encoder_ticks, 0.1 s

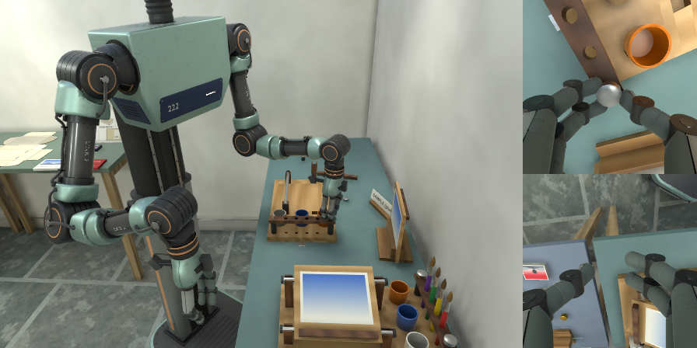R joints -2 26 118 28 -107 -104, 414 -321 192, 11 2 -99, -45 89 -3, 29, tips 0 -24 146, 12 23 146, -12 23 146. L joints 4 -2 98 -1 -102 -89, 437 227 98, -1 0 -100, -3 100 0, 12, tips 0 17 143, 12 -15 146, -12 -9 146. Torso joints 865. Base. Camera 832 -629 767, -54 69 -48, 81 59 -6
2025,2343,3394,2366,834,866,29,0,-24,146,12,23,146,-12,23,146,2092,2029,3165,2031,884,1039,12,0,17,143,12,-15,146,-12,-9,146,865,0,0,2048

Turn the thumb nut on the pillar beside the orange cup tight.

2025,2342,3394,2365,833,866,29,0,-24,145,12,23,146,-12,23,146,2092,2032,3168,2032,884,1003,0,0,-11,129,12,13,133,-12,13,134,865,0,0,2048
